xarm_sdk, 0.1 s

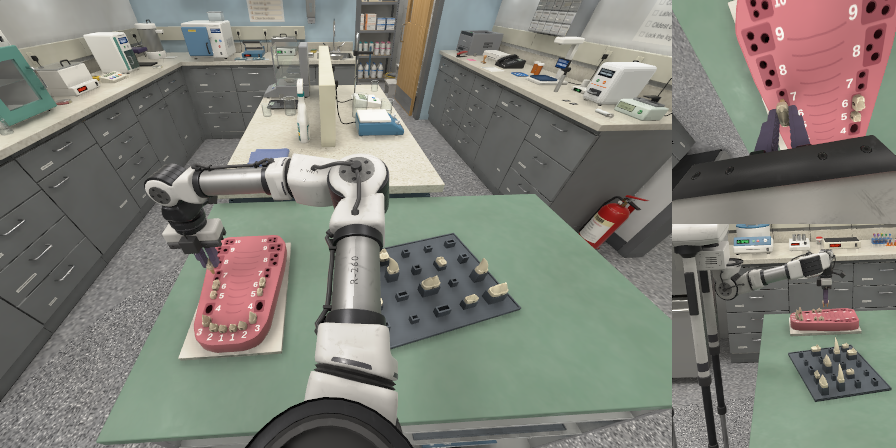R 680 282 116, -1 -1 -100, 0 -100 1, 15. Base. Head -3 42. Camera 254 -5 609, 74 -5 -67, -6 -100 0
arm.set_servo_cartesian([679.8, 282.4, 115.8, 179.6, 0.6, 0.0])
arm.set_gripper_position(114)
base.move(0.0, 0.0, 0.0)
head.move(-3.5, 42.0)

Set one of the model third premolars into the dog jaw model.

arm.set_servo_cartesian([680.8, 282.0, 106.3, 179.7, 0.4, 0.1])
arm.set_gripper_position(0)
base.move(0.1, 0.0, 0.0)
head.move(-3.4, 42.0)
